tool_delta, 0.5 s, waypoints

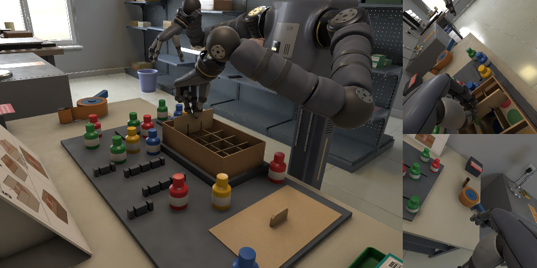R -127 195 1141, 0 100 0, -91 0 -41, 96, tips 15 -12 123, 21 106 124, 4 106 125, -13 107 122, -28 104 102. L -12 262 729, -5 100 1, 60 4 -80, 0, tips 14 -38 124, 24 -54 126, 6 -53 126, -10 -41 62, -21 -40 56. Base. Camera 386, 1 41 91, 100 -3 0

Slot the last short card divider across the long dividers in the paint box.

R500500500 L501502520500500500499t502483493i498508497m500509495r500500497l500499498 B500500500
